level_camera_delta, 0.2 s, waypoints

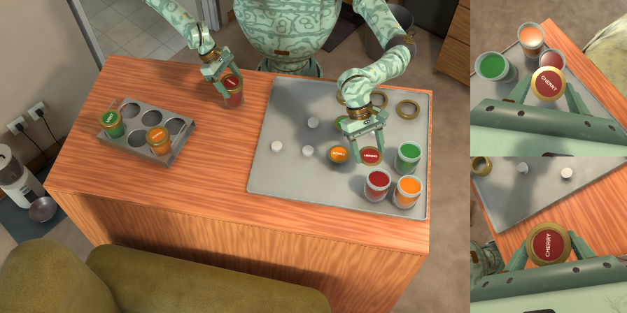R -112 1184 1051, 44 86 -25, -49 0 -87, 74. L 280 1158 744, 23 83 -51, -92 1 -39, 65. Base. Camera 1297, -7 84 55, 100 9 0

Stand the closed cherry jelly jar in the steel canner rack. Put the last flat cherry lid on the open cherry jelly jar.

R495489498500500500490 L505505487500501500494 B500501501
